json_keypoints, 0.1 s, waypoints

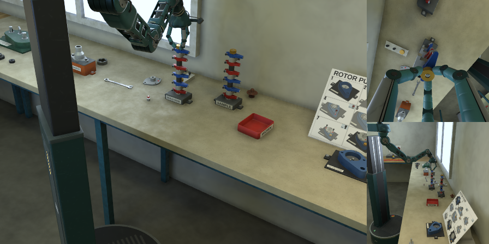R 504 375 277, 0 0 -100, -89 -45 0, 24, tips 0 -21 152, 17 10 152, -17 10 152. Base. Camera -299 -1302 1037, 38 76 -53, 90 -43 2
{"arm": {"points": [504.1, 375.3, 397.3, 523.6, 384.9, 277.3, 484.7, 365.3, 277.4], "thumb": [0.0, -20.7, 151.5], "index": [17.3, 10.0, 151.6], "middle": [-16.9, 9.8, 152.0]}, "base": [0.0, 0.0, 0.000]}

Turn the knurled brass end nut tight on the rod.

{"arm": {"points": [504.8, 375.2, 397.5, 519.3, 375.8, 277.5, 490.3, 374.2, 277.5], "thumb": [0.0, -9.6, 146.5], "index": [3.4, 1.6, 143.8], "middle": [-1.6, 1.2, 143.7]}, "base": [0.0, 0.0, 0.001]}
